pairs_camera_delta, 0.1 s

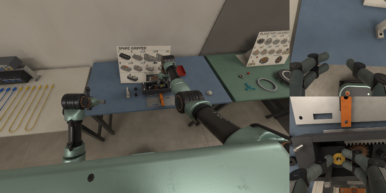R 143 -93 847, 0 54 84, -99 9 -6, 15, tips 0 -16 145, 12 15 147, -12 15 146. L -301 40 668, -5 8 100, 100 -8 5, 31, tips 0 24 145, 12 -24 146, -12 -24 146. Base. Camera 1530, 0 -54 -84

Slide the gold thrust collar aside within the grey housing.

R: position x=+0 y=+2 z=+3 grip=-14 thumb thumb_x=+0 thumb_y=+4 thumb_z=-2 index index_x=+0 index_y=-4 index_z=-1 middle middle_x=+0 middle_y=-4 middle_z=-1 | L: position x=+0 y=+0 z=+0 grip=+1 thumb thumb_x=+0 thumb_y=+0 thumb_z=+0 index index_x=+0 index_y=+0 index_z=+0 middle middle_x=+0 middle_y=+0 middle_z=+0 | base forward=+0 left=+0 turn_left=+0.0
